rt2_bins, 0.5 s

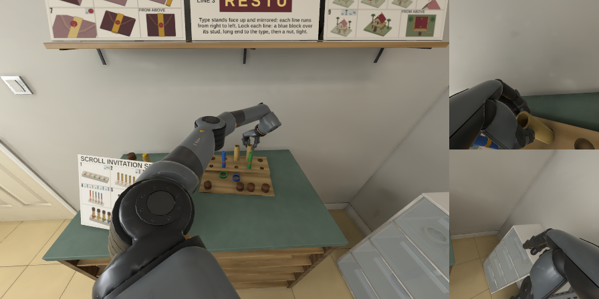R 544 -205 431, 0 0 -100, 100 0 0, 96, tips 17 -13 122, 29 106 123, 6 107 125, -18 107 121. L 656 531 129, 0 0 -100, 6 -100 0, 22, tips 17 -29 123, 25 -68 124, 6 -67 124, -13 -40 62. Base. Head 52 37. Camera 104 69 636, 49 63 -60, 79 -62 0

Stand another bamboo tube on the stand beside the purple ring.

0 128 128 128 128 128 128 0 128 128 128 128 128 128 128 128 128 128 128 128 127 129 211 128 128 128 235 128 127 127 128 128 128 128 128 128 128 127 125 128 128 128 128 128
